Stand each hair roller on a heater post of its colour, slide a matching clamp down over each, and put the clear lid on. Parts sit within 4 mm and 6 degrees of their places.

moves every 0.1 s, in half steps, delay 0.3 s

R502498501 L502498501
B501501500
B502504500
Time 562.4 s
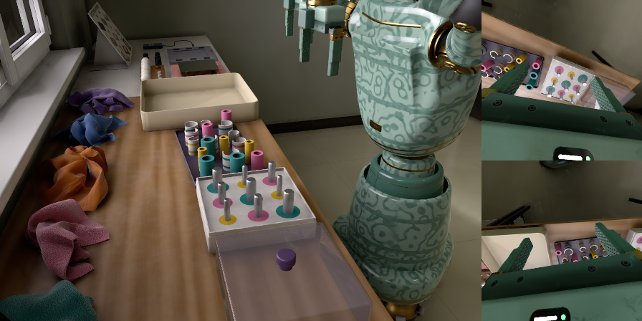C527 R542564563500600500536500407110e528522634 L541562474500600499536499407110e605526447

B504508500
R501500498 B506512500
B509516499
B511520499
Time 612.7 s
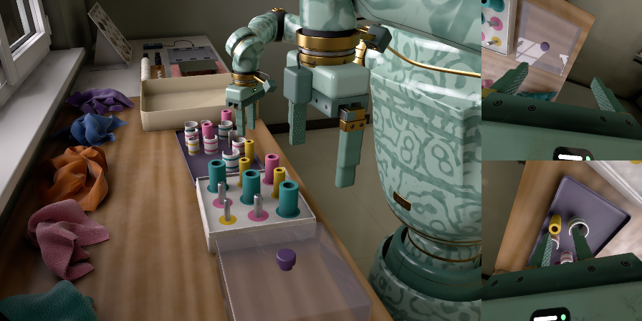C527 R502612502500600500445500416037e527556570 L524562367500600499534499406110e588526337

hold
R500498500
R500506500
R499520502
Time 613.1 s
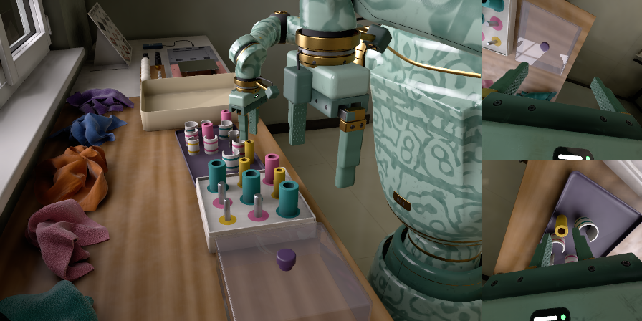C527 R503614503500600500445500416037e529557572 L524562366500600499534499406110e588526337

R499528502
R499528502
R502522501
R502514501
R502506501
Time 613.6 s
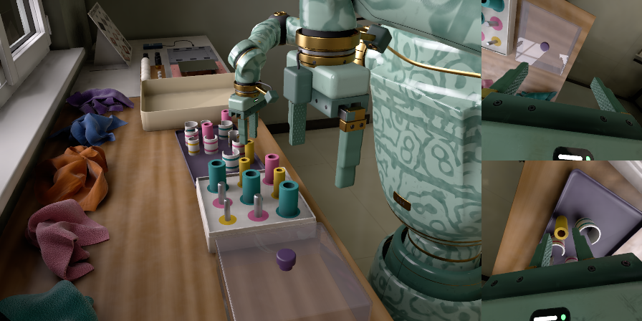C527 R502620504500600500445500416037e528559571 L524562366500600499534499406110e588526337

hold
hold
R500500500500500500483
hold
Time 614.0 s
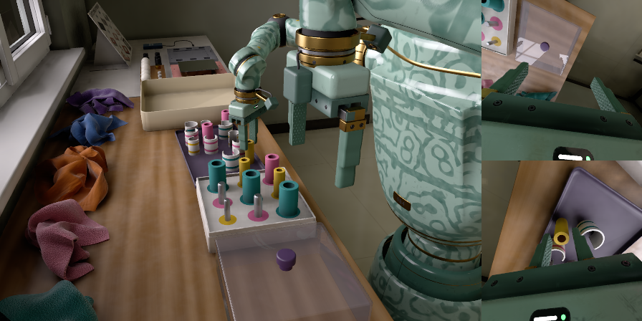C527 R503622504500600500445500416037e528560571 L524562366500600499534499406110e588526337

hold
hold
R501480498500500500494
R501446498
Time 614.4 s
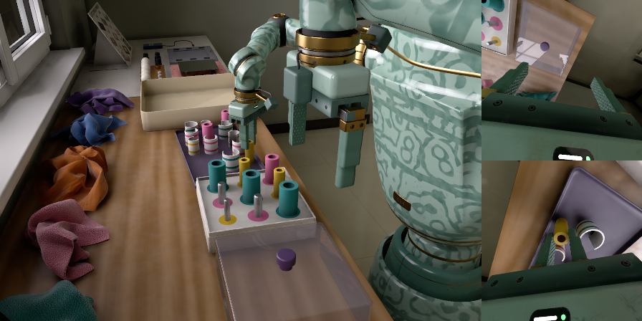C527 R502622504500600500445500416024e528560571 L524562366500600499534499406110e588526337

R499418493
R496406480
R490410457
R485424432e451454442
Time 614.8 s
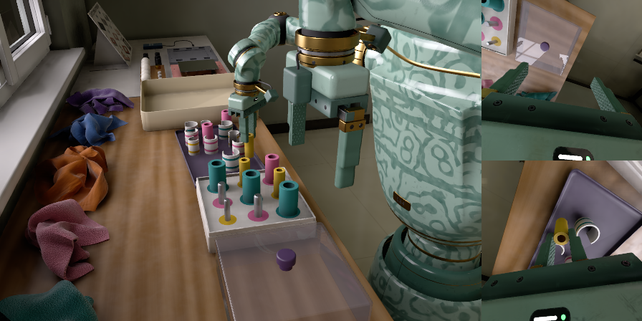C527 R502612503500600500445500416024e528557571 L524562366500600499534499406110e588526337

R481442412
R479460403
R477478397
R476490395
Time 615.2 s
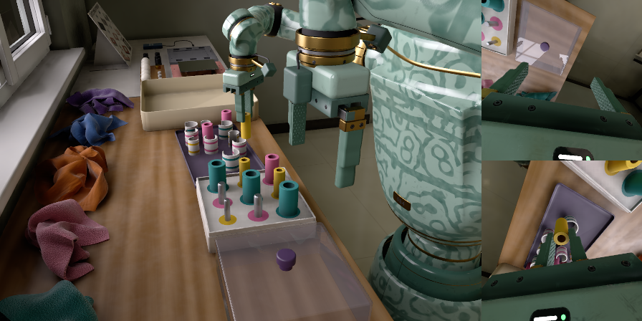C527 R499594487500600501445501416024e519548560 L524562366500600499534499406110e588526337

R477496393
R477500393
R476502395
R475502392
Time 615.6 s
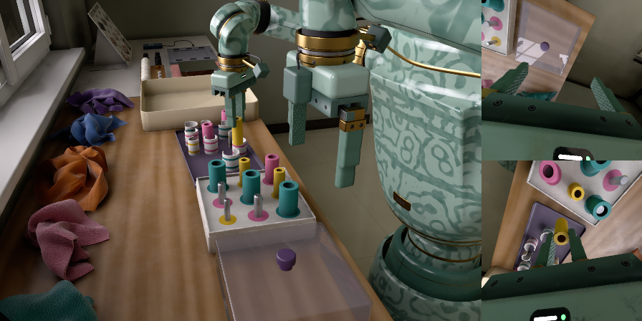C527 R495592467501600501445501416024e508544538 L524562366500600499534499406110e588526338

R475502392
R475502394
R478502404
R483502418
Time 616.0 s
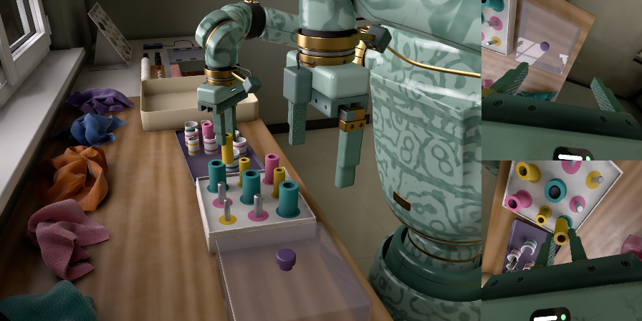C527 R490592444501600501445501416024e504543515 L524562366500600499534499406110e588526338

R487500445
R492500476
hold
hold
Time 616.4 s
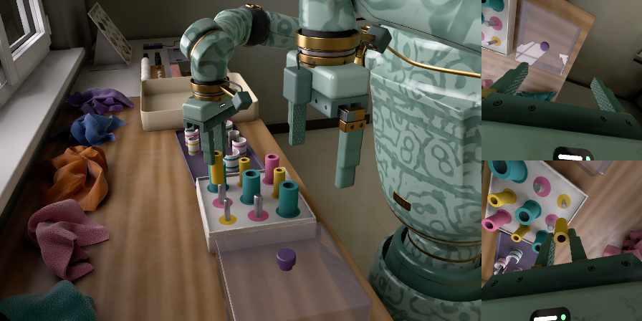C527 R486592426500600500445501416024e505542497 L524562366500600499534499406110e588526338

R502500501
hold
hold
R502500501
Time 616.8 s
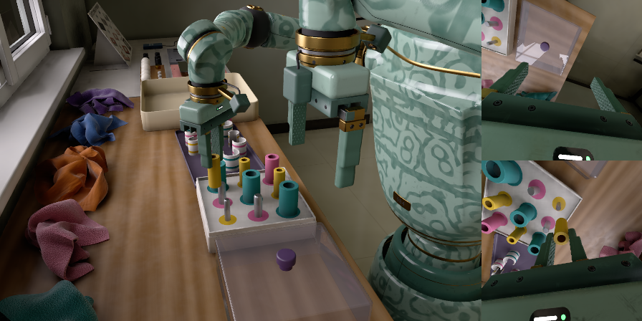C527 R485592426500600500445500416024e506543496 L524562366500600499534499406110e588526337

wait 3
R513504495
R523510489
R527514486
R524514487
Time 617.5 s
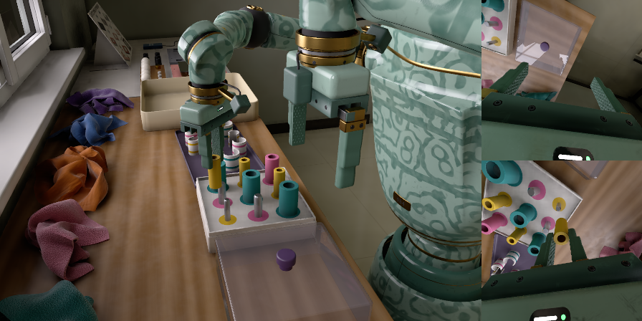C527 R486593426500600500445500416024e505543496 L524562366500600499534499406110e588526337

R515516492
R506516496
R502516501
R501516503
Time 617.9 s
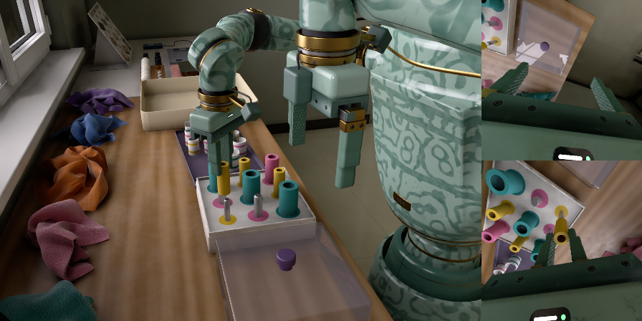C527 R491596423500600500445500416024e505545495 L524562366500600499534499406110e588526337

R501524503
R502532501
R502540501
R502542501
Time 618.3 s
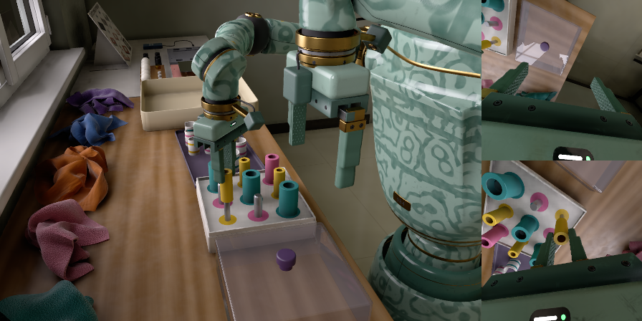C527 R491600423500600500445500416024e505548495 L524562366500600499534499406110e588526337

R502536501
R502526501
R502514501
hold
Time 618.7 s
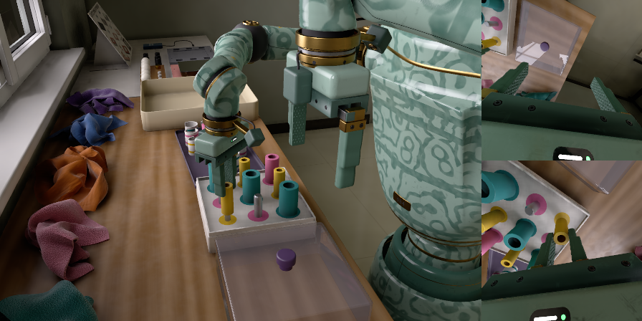C527 R491609423500600500445500416024e504553495 L524562366500600499534499406110e588526337

hold
R502500501500500500510
R502500501500500500508
hold
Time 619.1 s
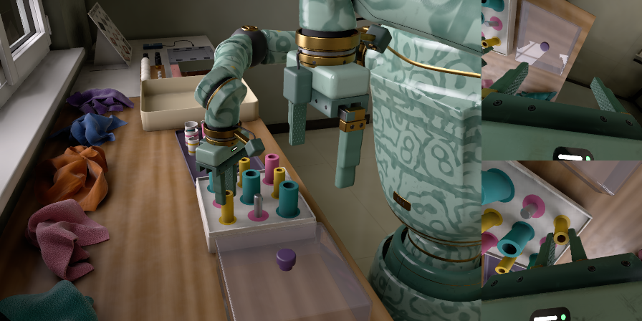C527 R491611423500600500445500416024e504554495 L524562366500600499534499406110e588526337

hold
R501484503
R499458506
R496450527
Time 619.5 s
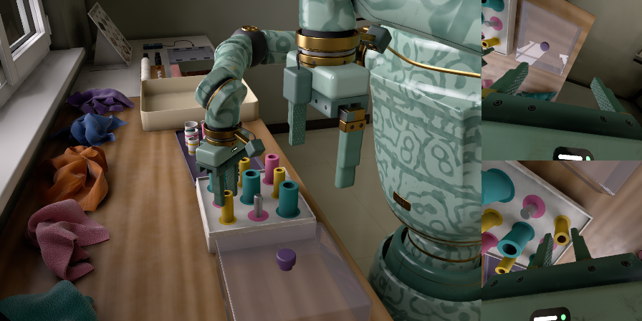C527 R491611423500600500445500416032e504554495 L524562366500600499534499406110e588526337

R490464560
R486482591500500500511e490496589
R482494607
R483498612
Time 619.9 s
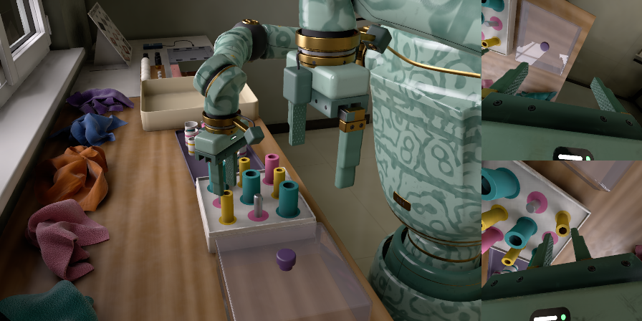C527 R490604427500600500445500416032e503549501 L524562366500600499534499406110e588526337

R482500614
R481500615
R481500615
R482498614
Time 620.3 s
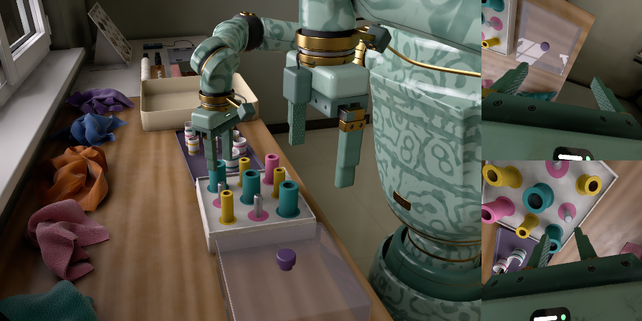C527 R487603450500600500445499416043e503549524 L524562366500600499534499406110e588526337

R482498614
R482500614
R481500615
R482500614
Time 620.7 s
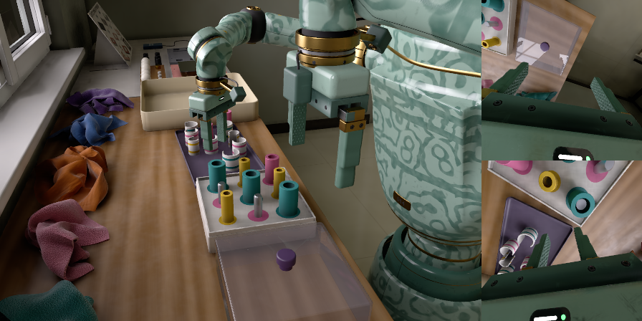C527 R482603477500600499445499416043e510549545 L524562366500600499534499406110e588526337

R482502614503500499500
R482506614
R482510614
R481516611
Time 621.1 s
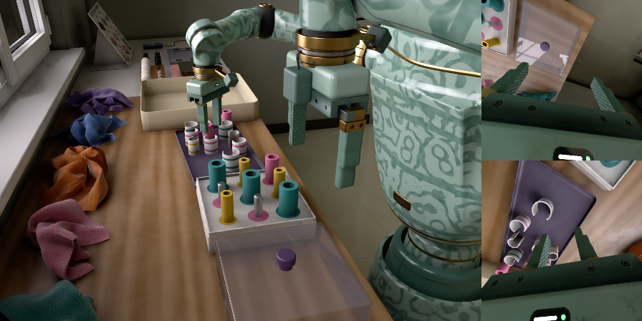C527 R478603498500600499445499416043e520551561 L524562366500600499534499406110e588526337

R482524609
R485536593
R490546566
R494540539
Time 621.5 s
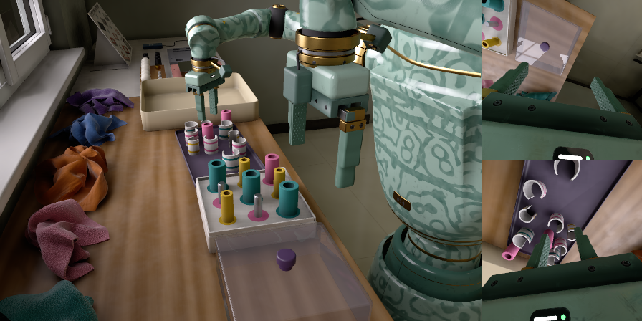C527 R474606522500600500445499416043e530554572 L524562366500600499534499406110e588526337

R499520515
hold
hold
hold
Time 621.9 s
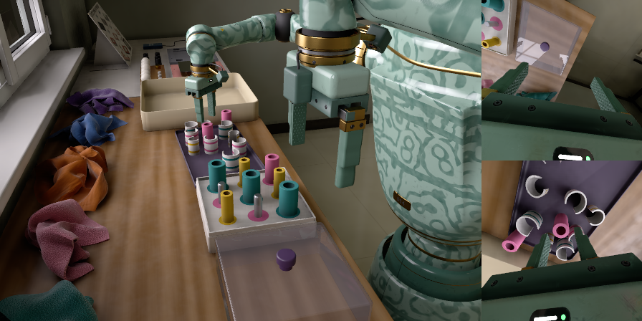C527 R472614535500600500445500416043e533557575 L524562366500600499534499406110e588526337

hold
hold
R500498500
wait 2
R500498500
hold
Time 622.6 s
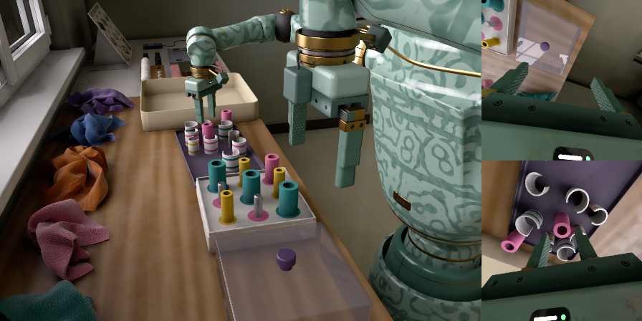C527 R472614535500600500445500416043e533557575 L524562366500600499534499406110e588526337

R500502500
R500514500
R500524500
R500528500
R502526501
R502518501
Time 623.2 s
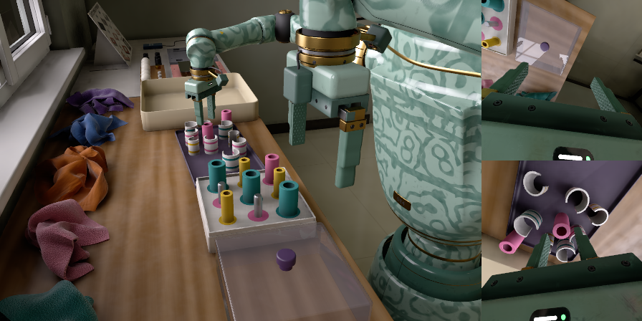C527 R471617535500600500445500416043e532558575 L524562366500600499534499406110e588526337

R503510499
R501504498
hold
hold
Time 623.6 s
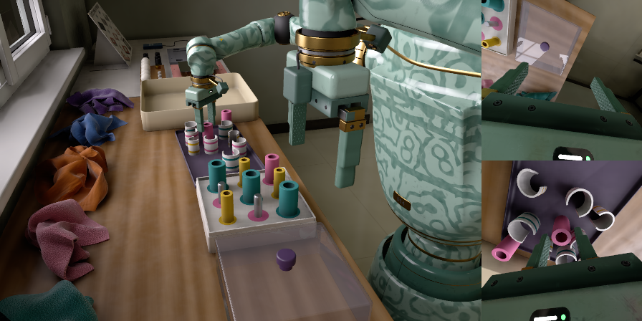C527 R471622535500600500445500416043e532559575 L524562366500600499534499406110e588526337

R502498501500500500483
hold
hold
hold
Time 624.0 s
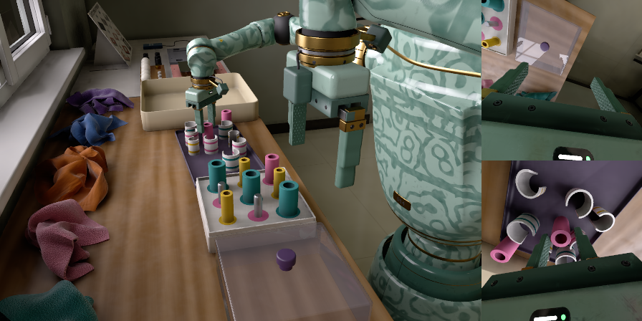C527 R471622535500600500445500416031e532559574 L524562366500600499534499406110e588526337

R500492500500500500495
R500462500
R502426496
R506406483
R511402465
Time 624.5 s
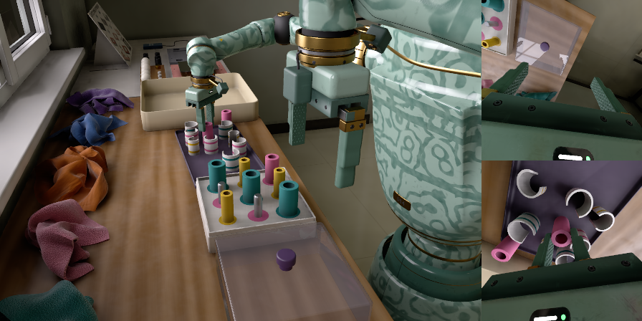C527 R471619535500600500445500416030e532558575 L524562366500600499534499406110e588526337

R517416439
R524434416
R529456401e464468464
R530472394
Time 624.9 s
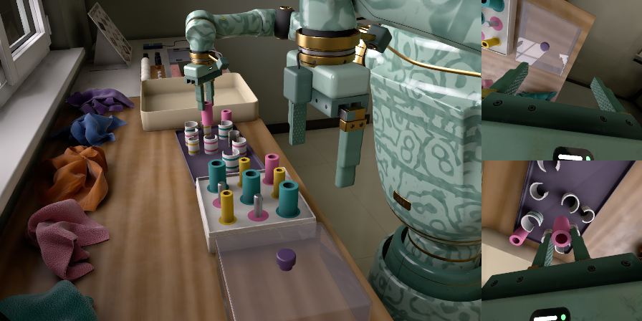C527 R474599527499600500445500416030e530553573 L524562366500600499534499406110e588526337

R531486393
R533494389
R533498389
R533500389
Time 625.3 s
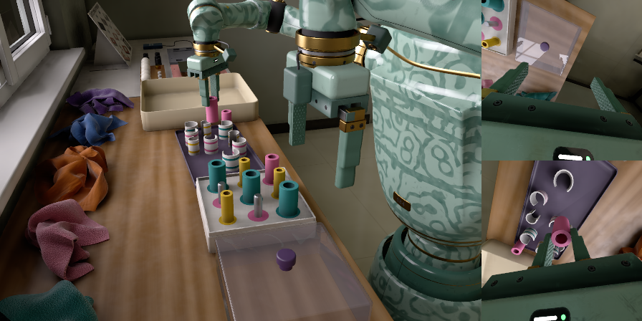C527 R480592505500600501445501416030e522547563 L524562366500600499534499406110e588526337

R533500389497500501500
R533502389
R531500388
R531500388
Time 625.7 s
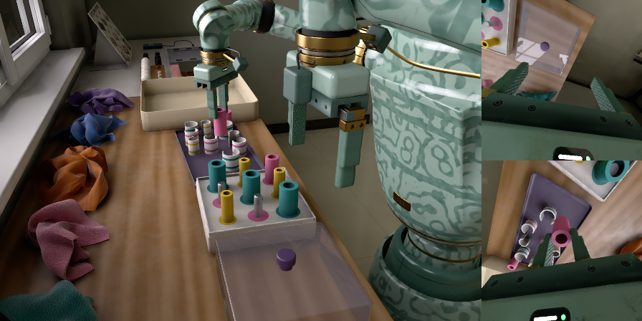C527 R487592482500600501445501416030e512545549 L524562366500600499534499406110e588526337

R531500388
R531502388
R531500388
R532500391
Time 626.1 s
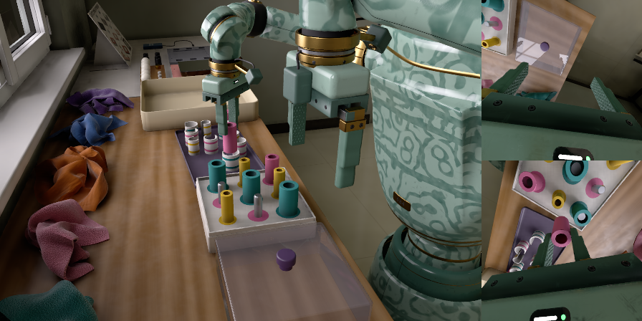C527 R493592458500600501445501416030e505544529 L524562366500600499534499406110e588526337

R528500402
R522500424
R512500457
hold
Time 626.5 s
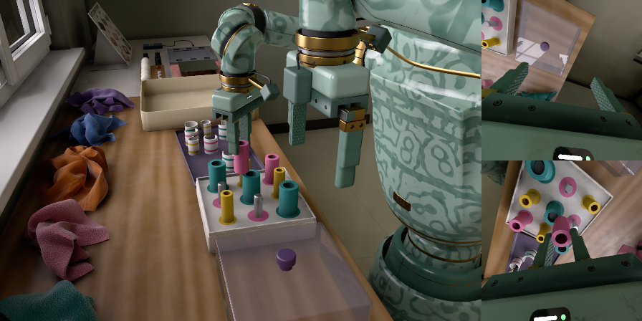C527 R500592435500600501445501416030e504543507 L524562366500600499534499406110e588526337

hold
hold
R512506493
R522512487
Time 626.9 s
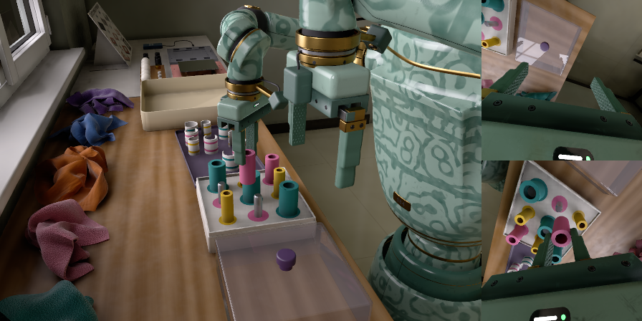C527 R501592430500600500445500416030e504543502 L524562366500600499534499406110e588526337

R525514486
R521516488
R514518494
R508516497
